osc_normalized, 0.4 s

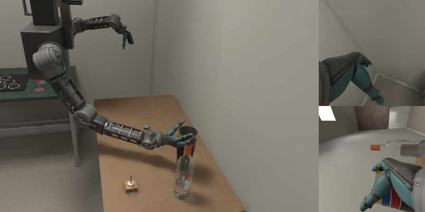R 684 -522 249, 79 10 60, 13 -99 -2, 96, tips 15 -13 123, 21 104 125, 3 106 125, -13 107 121. L 439 450 335, 13 -4 -99, -55 -84 -4, 96, tips 15 12 123, 21 -106 124, 4 -106 125, -13 -107 122. Base. Camera 387 -1527 956, 14 86 -50, 99 -13 6

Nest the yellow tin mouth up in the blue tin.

[-0.048, -0.005, 0.006, 0.000, 0.000, 0.000, -1.00, 0.000, 0.000, 0.000, 0.000, 0.000, 0.000, 0.000, 0.000, 0.000, 0.006, 0.009, 0.003, 0.000, 0.000, 0.000, 0.000, 0.000, 0.000, -1.00, 0.000, 0.000, 0.000, 0.000, 0.000, 0.000, 0.000, 0.000, 0.000, 0.000, 0.000, 0.000, 0.000, 0.000, 0.000]
